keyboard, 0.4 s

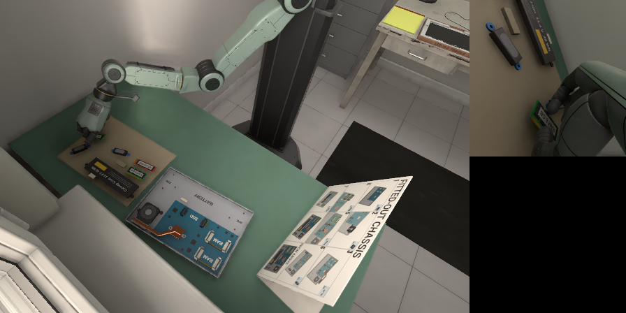R -472 814 630, -42 91 6, -21 -3 -98, 12, tips 23 34 129, 24 77 131, 8 52 81, -13 49 72. Base. Camera 836, 6 82 56, 100 -7 0

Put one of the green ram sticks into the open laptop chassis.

> r8 x12 middle 0 1 0
